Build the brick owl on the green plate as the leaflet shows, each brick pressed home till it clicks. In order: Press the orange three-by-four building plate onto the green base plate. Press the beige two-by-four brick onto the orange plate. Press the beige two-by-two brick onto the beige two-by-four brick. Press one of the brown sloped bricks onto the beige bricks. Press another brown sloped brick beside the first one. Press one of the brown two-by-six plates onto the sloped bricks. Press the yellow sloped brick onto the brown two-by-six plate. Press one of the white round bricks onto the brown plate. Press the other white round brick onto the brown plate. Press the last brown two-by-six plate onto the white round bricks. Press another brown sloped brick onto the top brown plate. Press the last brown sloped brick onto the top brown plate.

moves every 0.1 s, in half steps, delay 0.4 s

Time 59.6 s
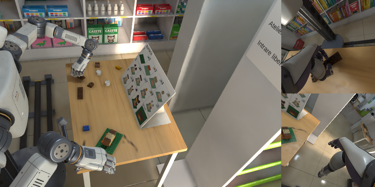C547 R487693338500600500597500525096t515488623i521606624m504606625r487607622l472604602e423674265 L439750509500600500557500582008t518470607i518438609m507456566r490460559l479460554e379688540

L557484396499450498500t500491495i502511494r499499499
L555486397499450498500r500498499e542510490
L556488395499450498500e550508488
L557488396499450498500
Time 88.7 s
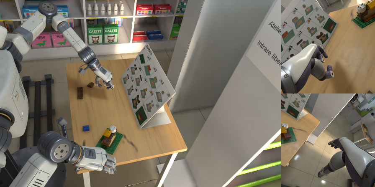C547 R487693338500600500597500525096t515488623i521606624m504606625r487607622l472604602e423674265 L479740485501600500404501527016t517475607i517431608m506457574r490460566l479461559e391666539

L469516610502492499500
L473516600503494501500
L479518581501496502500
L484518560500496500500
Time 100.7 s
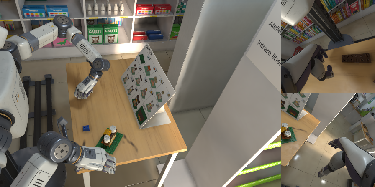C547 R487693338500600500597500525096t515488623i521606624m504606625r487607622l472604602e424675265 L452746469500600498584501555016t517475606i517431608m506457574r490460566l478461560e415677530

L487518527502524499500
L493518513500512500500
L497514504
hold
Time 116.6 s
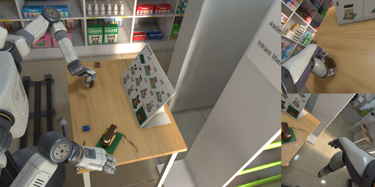C547 R487693338500600500597500525096t515488623i521606624m504606625r487607622l472604602e424675265 L457754501500600500457500410024t515480624i515426626m507456574r490460566l478461560e399672537

Lt500501500i500501500
Lt500493499i501508498m500500499r500500499l500500499
Lt501485496i502515495m500500497r500500497l501500497
Lt502479494i503520493
Lm500500497r500500497
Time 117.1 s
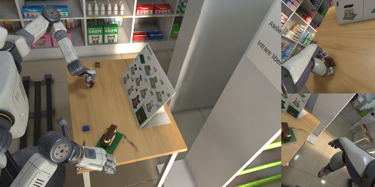C547 R487693338500600500597500525096t515488623i521606624m504606625r487607622l472604602e424675265 L457754501500600500457500410017t515476624i515432626m507456574r490460566l478461560e399672537

L501494497t502479494i503520494m500500497r500500497l501500498
L501482493500502500500m500500497r500500497l501500498
L508472476500510500500m500500497r500500497l500500498
L518470448500522500500m500500497r500500497l500500498
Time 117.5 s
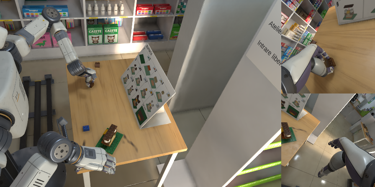C547 R487693338500600500597500525096t515488623i521606624m504606625r487607622l472604602e424675265 L457754501500600500457500410015t515474624i516434625m507456570r490460563l479461557e399672537

L528470423500532500500e554482479
L534468404500540500500m500500497r500499497l500499498e571472468
L537468393500546500500
L537470389500546500500
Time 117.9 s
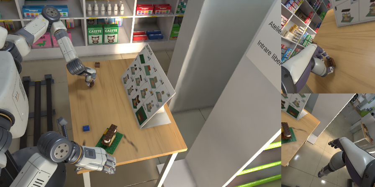C547 R487693338500600500597500525096t515488623i521606624m504606625r487607622l472604602e424675265 L459749496500600500451500413015t515474624i516434625m507456567r491460560l479461554e401670536

L535472389500546500500m500499498r499499499l500499499e573480453
L537474389500546500500e571476450
L537472389500548500500e564478449
L538472390497546499500r500498499l500499499e557480446
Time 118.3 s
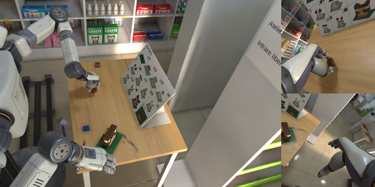C547 R487693338500600500597500525096t515488623i521606624m504606625r487607622l472604602e423674265 L467742471500600500424500435015t515474624i516434625m507456564r491459557l479460552e417665529

L538474390497546499500e554480443
L538476390500546500500e553484441
L537476389500546500500e549486438
L538478390497546499500e543488439
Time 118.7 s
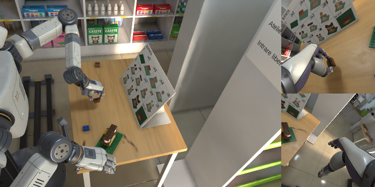C547 R487693338500600500597500525096t515488623i521606624m504606625r487607622l472604602e424675265 L474737451500600501408500461015t515474624i516434625m507455563r490458556l478459551e431661517

L536480391497546499500e539490437
L537478389499548498500e538492438
L536482396500544500500e534498440
L534484404500540500500e529498442
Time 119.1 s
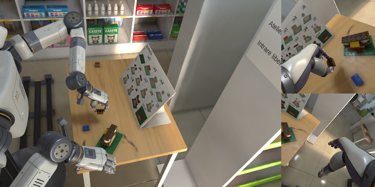C547 R487693338500600500597500525096t515488623i521606624m504606625r487607622l472604602e423674265 L482733428500600501400500493015t515474624i516434625m507455563r490457556l478458551e442657504

L527492421497534499500e523504452
L521496437497528499500e517504459
L515506459499518498500
L508514480499508498500
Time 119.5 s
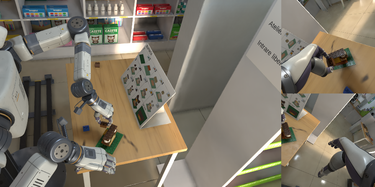C547 R487693338500600500597500525096t515488623i521606624m504606625r487607622l472604602e423674265 L490728404500600501404500528015t515474624i516434625m507455563r490457556l478458551e449656490

L502516495
L501510502
hold
hold
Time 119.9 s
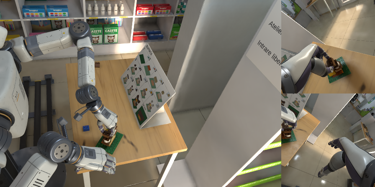C547 R487693338500600500597500525096t515488623i521606624m504606625r487607622l472604602e423674265 L492730396500600500408500539015t515474624i516434625m507455563r490457556l478458551e452657484

hold
L501502502
L502504504501500502500
L500506504
L501506502
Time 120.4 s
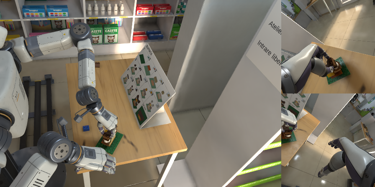C547 R487693338500600500597500525096t515488623i521606624m504606625r487607622l472604602e423674265 L492731396501600500408501539015t515474624i516434625m507455563r490457556l478458551e452659484

L500508500
hold
L499506498
L500504500
